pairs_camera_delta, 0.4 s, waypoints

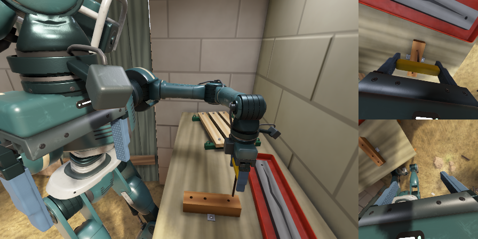R -116 76 222, 0 91 41, -42 37 -83, 110. L 169 160 498, 0 91 41, -11 41 -90, 89. Base. Camera 1322, 0 -91 -41

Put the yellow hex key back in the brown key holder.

L: position x=-11 y=+13 z=+8 rotation rx=-0.1 ry=-0.1 rz=+0.4 grip=-10 | base forward=+0 left=+0 turn_left=+0.0
